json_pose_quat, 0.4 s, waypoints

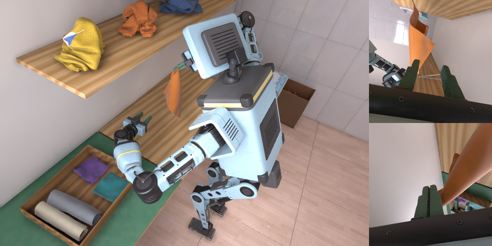R 449 -69 393, 67 34 -66, -70 0 -72, 2. L 459 192 233, 10 -99 -9, 100 10 0, 41. Base. Camera -134 970 1149, 31 -65 -69, -85 -51 10
{"right": {"position": [0.449, -0.069, 0.393], "rotation": [0.383, -0.690, 0.594, -0.158], "gripper": 0.002}, "left": {"position": [0.459, 0.192, 0.233], "rotation": [0.499, 0.496, 0.548, -0.453], "gripper": 0.041}, "base": [0.000, 0.000, 0.000]}

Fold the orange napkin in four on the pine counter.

{"right": {"position": [0.448, -0.071, 0.387], "rotation": [0.386, -0.687, 0.596, -0.157], "gripper": 0.000}, "left": {"position": [0.456, 0.194, 0.231], "rotation": [0.497, 0.499, 0.546, -0.455]}}
